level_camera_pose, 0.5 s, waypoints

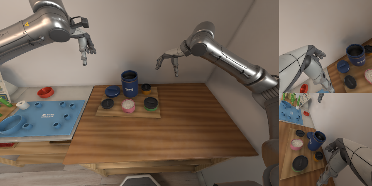R 156 328 502, 0 100 0, -75 0 66, 104, tips 9 -10 133, 25 112 135, 6 113 135, -11 113 131. L -249 234 488, 0 100 0, 6 0 -100, 104, tips 9 10 133, 25 -112 135, 6 -113 135, -11 -113 131. Base. Camera 631, 0 71 70, 100 0 0
R539582376500600500425500566104t500500500i500500500m500500500r500500500 L438559372500600500506500400104t500500500i500500500m500500500r500500500 B500500500

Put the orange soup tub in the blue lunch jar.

R539582376500600500425500566074i492500499m499436455r500432461
